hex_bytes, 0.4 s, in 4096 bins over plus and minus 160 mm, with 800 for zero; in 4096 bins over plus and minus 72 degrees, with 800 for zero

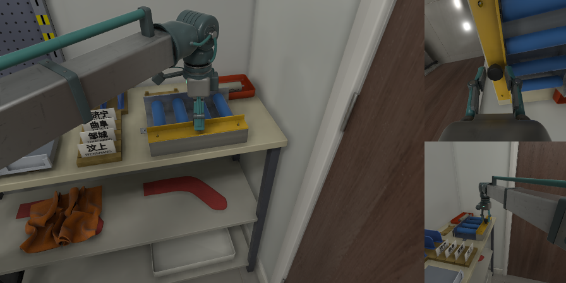R -30 434 600, 0 100 0, -8 0 100, 38. Base. Camera 522, 1 65 76, 100 -1 0

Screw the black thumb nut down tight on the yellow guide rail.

80080080080280068ABB9800800800
